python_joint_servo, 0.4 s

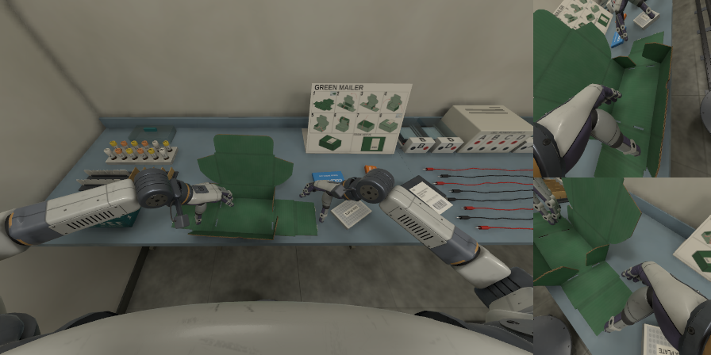R joints 18 50 -34 117 59 -61 25, 444 -157 70, -23 31 -92, 91 42 -8, 96, tips 15 -10 124, 21 102 125, 4 104 126, -13 106 122, -28 102 104. L joints 49 65 -73 126 60 -48 9, 413 168 87, -3 2 -100, -59 80 3, 96, tips 15 12 123, 21 -106 124, 4 -105 126, -12 -107 122, -28 -104 102. Torso joints 732. Base. Head 0 52. Camera 125 0 636, 62 0 -79, 0 -100 0
right.servo_j([0.306, 0.872, -0.593, 2.048, 1.036, -1.061, 0.432])
right.gripper.move(0.096)
right.move_thumb(0.015, -0.010, 0.124)
right.move_index(0.021, 0.102, 0.125)
right.move_middle(0.004, 0.104, 0.126)
right.move_ring(-0.013, 0.106, 0.122)
right.move_little(-0.028, 0.102, 0.104)
left.servo_j([0.863, 1.130, -1.281, 2.201, 1.048, -0.844, 0.157])
left.gripper.move(0.096)
left.move_thumb(0.015, 0.012, 0.123)
left.move_index(0.021, -0.106, 0.124)
left.move_middle(0.004, -0.105, 0.126)
left.move_ring(-0.012, -0.107, 0.122)
left.move_little(-0.028, -0.104, 0.102)
torso.move(0.732)
base.move(0.000, 0.000, 0.000)
head.move(-0.001, 0.906)

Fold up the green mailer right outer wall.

right.servo_j([0.065, 1.177, -0.563, 2.262, 0.848, -0.811, 0.175])
right.gripper.move(0.095)
right.move_thumb(0.015, -0.012, 0.123)
right.move_index(0.021, 0.106, 0.124)
right.move_middle(0.004, 0.106, 0.126)
right.move_little(-0.028, 0.104, 0.103)
left.servo_j([0.689, 1.076, -1.281, 2.325, 0.572, -1.022, 0.901])
left.move_thumb(0.016, 0.011, 0.124)
left.move_index(0.021, -0.105, 0.124)
left.move_middle(0.004, -0.106, 0.125)
head.move(-0.003, 0.907)
